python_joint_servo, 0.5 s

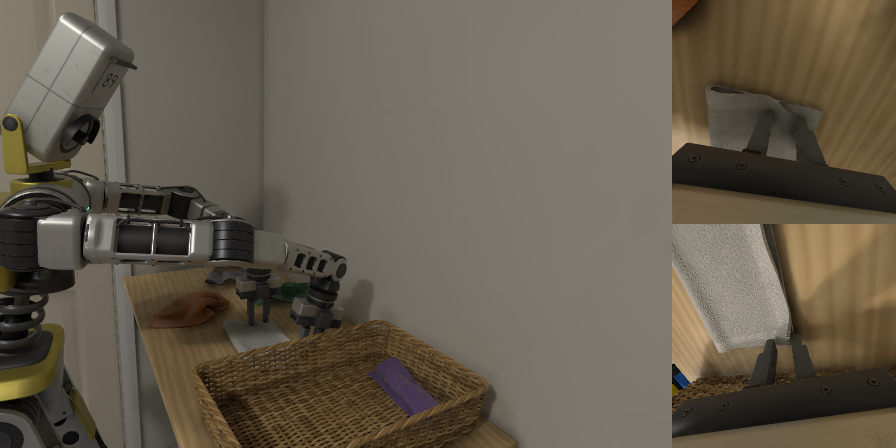R joints 87 12 -117 43 -65 83 -65, 537 -159 30, -27 -1 -96, 96 3 -27, 20. L joints 82 19 -102 77 86 -74 -29, 493 74 20, 0 0 -100, 100 4 0, 29. Torso joints 448. Base. Camera 180 -1028 532, 43 88 -21, 90 -43 4
right.servo_j([1.518, 0.212, -2.043, 0.751, -1.126, 1.456, -1.143])
right.gripper.move(0.020)
left.servo_j([1.435, 0.335, -1.780, 1.345, 1.503, -1.295, -0.503])
left.gripper.move(0.029)
torso.move(0.448)
base.move(0.000, 0.000, 0.000)

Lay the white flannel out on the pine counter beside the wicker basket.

right.servo_j([1.541, 0.249, -2.048, 0.838, -1.168, 1.358, -1.095])
right.gripper.move(0.023)
left.servo_j([1.436, 0.329, -1.774, 1.323, 1.508, -1.301, -0.527])
left.gripper.move(0.034)
